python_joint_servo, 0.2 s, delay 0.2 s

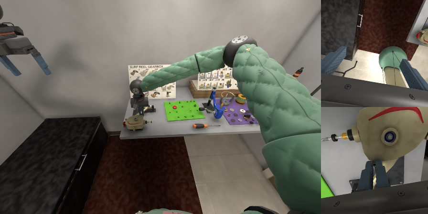R joints 101 16 -116 102 -83 65 79, 690 92 884, 0 0 -100, -6 100 0, 7. L joints 127 76 -106 113 106 -106 38, 603 499 1233, 0 0 -100, 0 -100 0, 110. Torso joints 656. Base. Head -4 41. Camera 129 -2 1425, 75 -5 -66, -7 -100 0
right.servo_j([1.765, 0.276, -2.028, 1.774, -1.454, 1.135, 1.372])
right.gripper.move(0.007)
left.servo_j([2.224, 1.328, -1.852, 1.968, 1.854, -1.841, 0.657])
left.gripper.move(0.110)
torso.move(0.656)
base.move(0.000, 0.000, 0.000)
head.move(-0.070, 0.724)

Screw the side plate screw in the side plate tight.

right.servo_j([1.795, 0.259, -2.068, 1.771, -1.420, 1.099, 2.260])
right.gripper.move(0.000)
left.servo_j([2.223, 1.328, -1.853, 1.969, 1.853, -1.840, 0.657])
torso.move(0.657)
